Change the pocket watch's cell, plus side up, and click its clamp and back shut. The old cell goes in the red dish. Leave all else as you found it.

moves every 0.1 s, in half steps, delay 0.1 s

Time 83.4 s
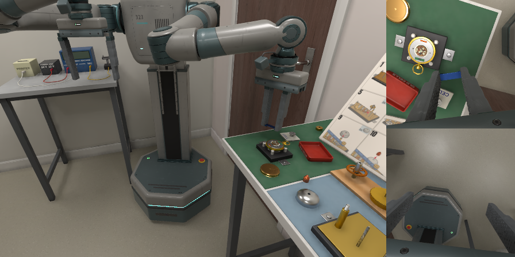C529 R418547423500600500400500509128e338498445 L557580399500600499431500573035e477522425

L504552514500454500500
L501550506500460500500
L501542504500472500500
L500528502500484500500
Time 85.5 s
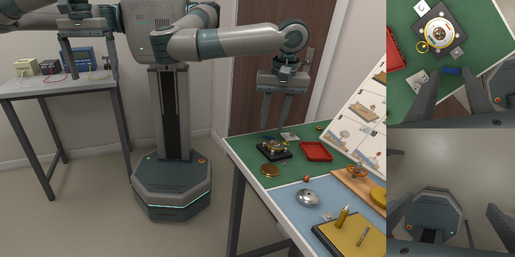C529 R418547423500600500400500509128e338498445 L557580398500600508402498517027e479521425

L492490451512456498500
L492496449512456498500
L492502447512456498500
L493508453510458498500
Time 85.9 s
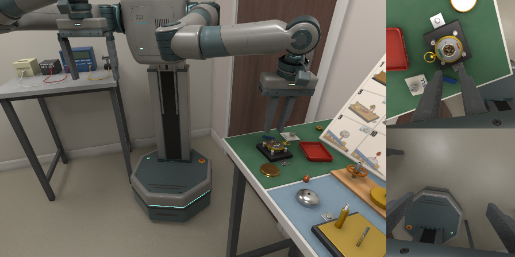C529 R418547423500600500400500509128e338498445 L556579390497599516400498492027e484519423

L494518462508460499500
L496524476506470499500
L498526488
L499520496
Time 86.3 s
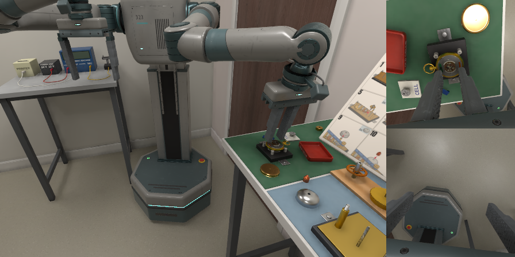C529 R418547423500600500400500509128e338498445 L555582384494598520404500472027e490519421

hold
hold
hold
hold
L498504502500500502487
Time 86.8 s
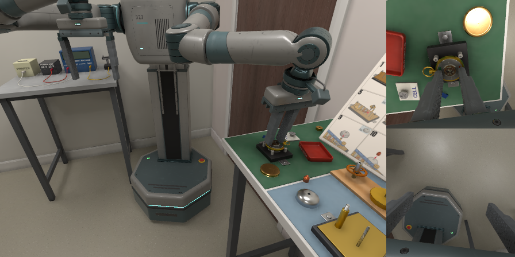C529 R418547423500600500400500509128e338498445 L555583383494598520405500470027e491520421

hold
hold
L501504504500500500500
L501500504
L501490504e498490500
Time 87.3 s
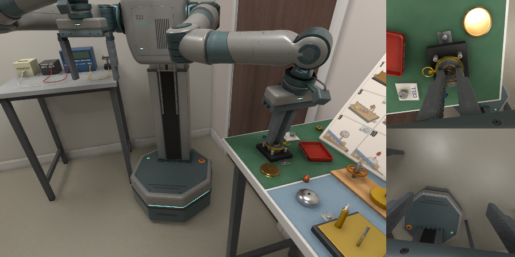C529 R418547423500600500400500509128e338498445 L554583383494598520405500470018e491520421

L512480502500494500500
L532468499500482500500
L556466497500468500500e563466488
L574474497500458500500e587456485
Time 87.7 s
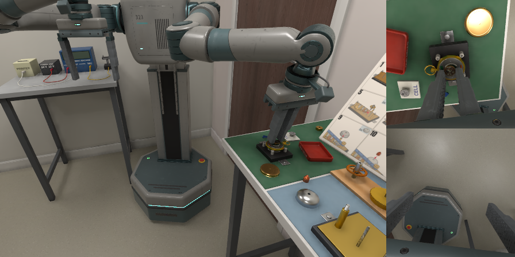C529 R418547423500600500400500509128e338498445 L556581383493598520406500467018e492518421

L584486495498452500500e595460487
L586492495498450500500
L586498495498450500500
L586502495500450500500
